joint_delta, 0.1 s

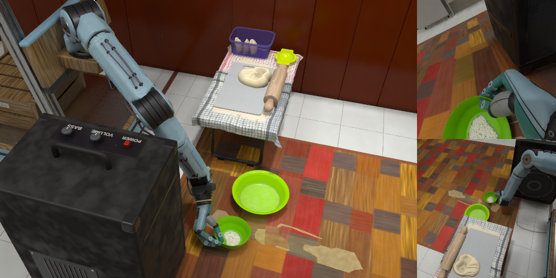R joints 37 101 21 79 34 -65 55, 868 -373 52, 77 -25 -59, -44 -88 -19, 0, tips 15 40 124, 22 52 126, 4 53 124, -13 49 122, -28 50 110. Torso joints 194. Camera 1102 -1216 1382, -22 69 -69, 96 29 -1

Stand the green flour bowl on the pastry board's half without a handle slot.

R505446509576512474505500t502520492i498487494m500496498r501497499l500500500
